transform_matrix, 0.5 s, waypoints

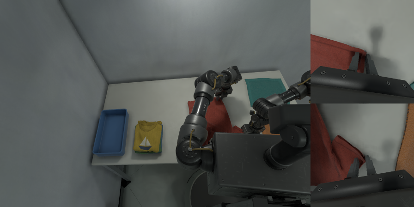R 334 -97 13, -1 5 -100, 24 -97 -6, 20. L 609 42 14, 2 6 -100, 24 -97 -5, 20. Base. Camera -132 276 1074, 53 18 -83, 12 -98 -14
right matrix: 0.971 0.239 -0.009 0.334 0.239 -0.969 0.055 -0.097 0.004 -0.055 -0.998 0.013; gripper: 0.020
left matrix: 0.972 0.236 0.022 0.609 0.234 -0.970 0.061 0.042 0.036 -0.054 -0.998 0.014; gripper: 0.020
base: 0.000 0.000 0.000

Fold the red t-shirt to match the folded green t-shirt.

right matrix: 0.971 0.239 -0.010 0.335 0.239 -0.970 0.047 -0.102 0.002 -0.048 -0.999 0.010; gripper: 0.011
left matrix: 0.972 0.235 0.021 0.611 0.233 -0.970 0.065 0.039 0.036 -0.058 -0.998 0.011; gripper: 0.010
base: 0.000 0.000 -0.001
